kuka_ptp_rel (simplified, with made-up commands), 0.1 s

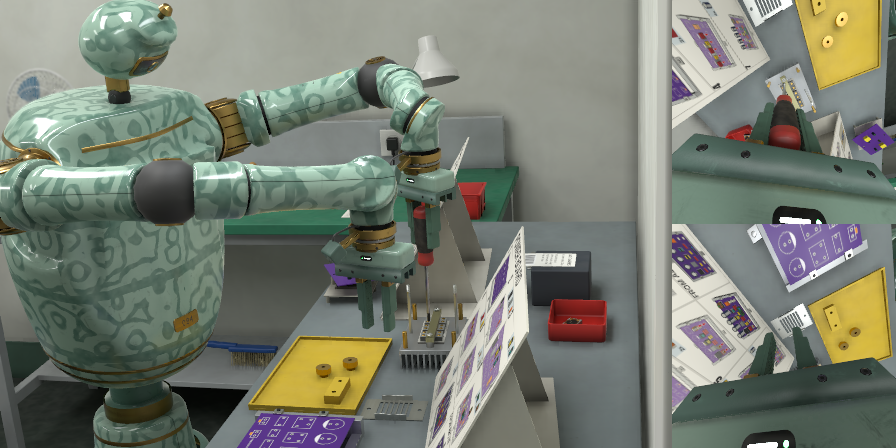R joints 103 2 -104 63 -108 98 -65, 545 6 174, -1 -1 -100, -100 -7 1, 25. L joints 112 42 -103 96 134 -106 -21, 504 225 232, -1 2 -100, -96 28 2, 29. Torso joints 335. Base. Camera 1336 -1172 754, -56 78 -29, 82 56 -8

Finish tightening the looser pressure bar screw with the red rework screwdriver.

L: PTP_REL {A1 0.34, A2 -0.34, A3 -1.39, A4 -0.09, A5 -0.37, A6 1.61, A7 6.67}
L: GRIP(19.4)
